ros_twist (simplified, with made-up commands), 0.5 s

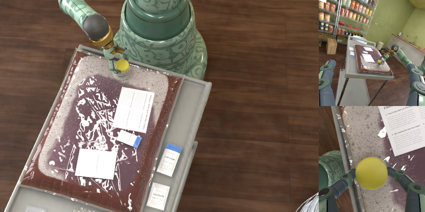R 221 -410 890, 36 9 -93, 24 -97 0, 33, tips 0 -23 96, 0 21 97. L 341 69 1147, 10 -99 -7, -94 -12 32, 83, tips 0 50 96, 0 -49 97. Camera 721 -816 2097, -25 29 -92, 76 65 0

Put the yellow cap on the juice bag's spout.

right_twist: {linear: {x: -0.010, y: -0.001, z: -0.025}, angular: {x: 0.00, y: 0.00, z: 0.00}}
right_gripper: {position: 0.018}
right_thumb: {thumb_x: 0.000, thumb_y: 0.000, thumb_z: 0.000}
right_index: {index_x: 0.000, index_y: 0.002, index_z: 0.000}
left_twist: {linear: {x: 0.000, y: 0.000, z: 0.000}, angular: {x: 0.00, y: 0.00, z: 0.00}}
left_gripper: {position: 0.083}
left_thumb: {thumb_x: 0.000, thumb_y: 0.000, thumb_z: 0.000}
left_index: {index_x: 0.000, index_y: 0.000, index_z: 0.000}
